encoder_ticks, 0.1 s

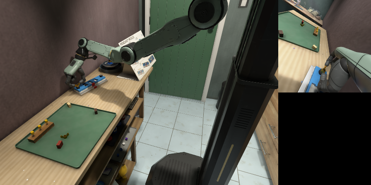R joints 10 52 44 37 -89 -79, 780 1 59, 0 1 -100, 34 94 1, 18, tips 23 31 128, 23 81 131, 8 54 76, -14 52 68. Torso joints 612. Base. Camera 65 713 585, 32 -78 -54, -93 -37 -2
2165,2641,2549,2467,1033,1152,18,23,31,128,23,81,131,8,54,76,-14,52,68,612,0,0,2048

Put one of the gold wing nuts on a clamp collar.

2165,2643,2547,2467,1033,1151,3,22,33,127,23,76,129,8,54,76,-14,52,68,612,0,0,2048
